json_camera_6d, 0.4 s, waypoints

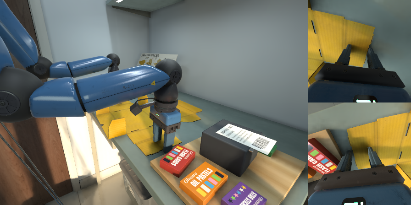R 27 129 479, -4 92 39, -51 -36 78, 50. L -214 -11 861, 3 96 29, -51 -23 83, 50. Base. Camera 298, 1 -94 -34
{"right": {"position": [0.027, 0.129, 0.479], "rotation": [-0.859, 0.169, -0.483, -0.510, -0.357, 0.783], "gripper": 0.050}, "left": {"position": [-0.214, -0.011, 0.861], "rotation": [-0.862, 0.171, -0.478, -0.507, -0.231, 0.831], "gripper": 0.050}, "base": [0.000, 0.000, 0.000]}

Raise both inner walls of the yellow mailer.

{"right": {"position": [0.021, 0.123, 0.488], "rotation": [-0.859, 0.168, -0.484, -0.510, -0.361, 0.781], "gripper": 0.050}, "left": {"position": [-0.209, -0.010, 0.852], "rotation": [-0.862, 0.170, -0.478, -0.506, -0.230, 0.831], "gripper": 0.050}, "base": [0.000, 0.000, 0.000]}
